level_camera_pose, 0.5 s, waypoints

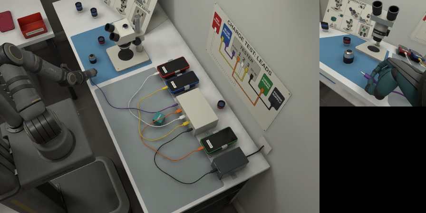R -348 1265 905, -17 90 41, 90 -3 44, 0, tips 15 29 90, 16 45 92, 6 38 53. Base. Camera 1300, 0 87 50, 100 0 0
R413816476483590541590497544000t500500500i500500500m500500500 B500500500

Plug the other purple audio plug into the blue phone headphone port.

R433800466486590541596503526000t501508497i501493496m500499500
